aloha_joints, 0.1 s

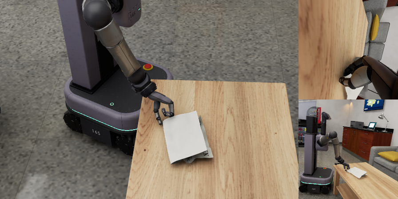R joints 136 43 -10 131 -15 45 -87, 429 -295 442, 37 -53 -76, 77 63 -7, 9, tips 13 24 105, 12 55 105, 6 36 63, -8 34 56. Torso joints 366. Camera 1108 -1379 1699, -42 61 -67, 85 53 -5
[2.380, 0.743, -0.180, 2.278, -0.257, 0.793, -1.520, 0.11, 0.013, 0.024, 0.105, 0.012, 0.055, 0.105, 0.006, 0.036, 0.063, -0.008, 0.034, 0.056, 0.366]

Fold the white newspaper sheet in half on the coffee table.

[2.366, 0.594, -0.160, 2.250, -0.145, 0.693, -1.558, 0.00, 0.014, 0.036, 0.102, 0.014, 0.044, 0.102, 0.006, 0.036, 0.060, -0.008, 0.034, 0.053, 0.366]
